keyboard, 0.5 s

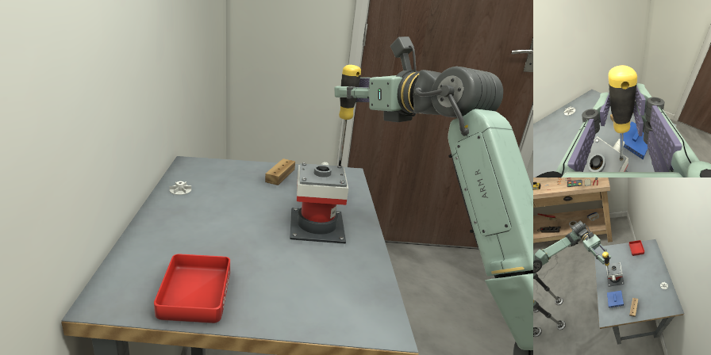R 167 192 796, -47 21 86, 88 0 48, 32. Base. Camera 473, 2 43 90, 100 -4 0

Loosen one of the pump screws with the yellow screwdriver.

> d3 w2 q27 x32
